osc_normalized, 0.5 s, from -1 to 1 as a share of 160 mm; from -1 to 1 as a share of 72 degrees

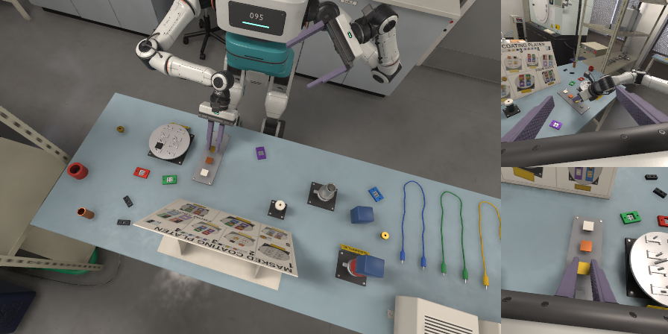R 557 -63 35, 57 -4 -82, -6 -100 0, 24. L 368 183 339, 53 -77 -35, -70 -64 33, 128. Base. Camera 982 147 910, -40 -5 -92, -23 97 4

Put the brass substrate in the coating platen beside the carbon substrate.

[-0.002, -0.031, 0.185, 0.000, 0.000, 0.000, 1.00, 0.000, 0.000, 0.000, 0.000, 0.000, 0.000, -1.00, 0.000, 0.000, 0.000]
